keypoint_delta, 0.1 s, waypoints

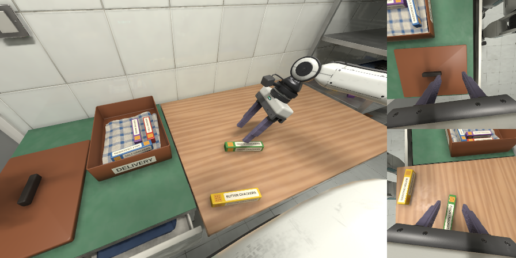R 192 388 387, -43 90 -1, -5 -2 100, 69. L -463 315 111, 0 100 0, 43 0 -90, 66. Base. Head -25 44. Camera 497, 0 69 72, 100 0 0

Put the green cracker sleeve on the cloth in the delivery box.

R535505505500500500500500500 L500499500500500500500500500 B500500500 E501500
